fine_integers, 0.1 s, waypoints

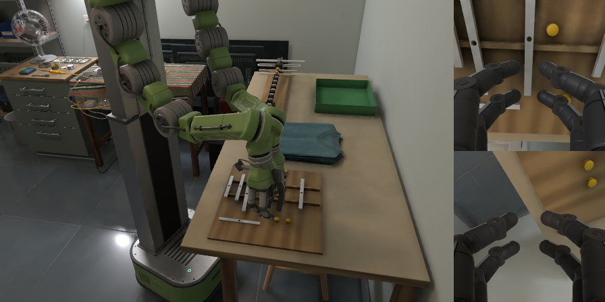R 619 -258 163, 19 -2 -98, 10 100 0, 23, tips 18 -19 147, 18 20 147, -18 19 147, -18 -20 146. L 532 -91 85, -1 1 -100, 93 37 0, 18, tips 19 17 146, 18 -17 147, -18 -17 146, -18 17 146. Base. Camera 942 -910 827, -48 69 -54, 84 55 -4
61893,-25820,16306,1451,29458,-110,2334,1836,-1932,14663,1842,2001,14705,-1842,1905,14658,-1842,-1956,14628,53185,-9106,8457,-17568,-25887,-46,1785,1883,1654,14612,1842,-1731,14651,-1842,-1705,14636,-1842,1723,14620,0,0,0

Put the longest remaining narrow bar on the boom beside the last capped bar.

61893,-25791,16310,1487,29464,-57,2330,1842,-1982,14663,1842,1971,14696,-1842,1929,14633,-1842,-1896,14626,53490,-10074,2999,-17647,-26021,-25,1837,1885,1708,14576,1842,-1793,14618,-1842,-1786,14604,-1842,1731,14616,22,-66,-10
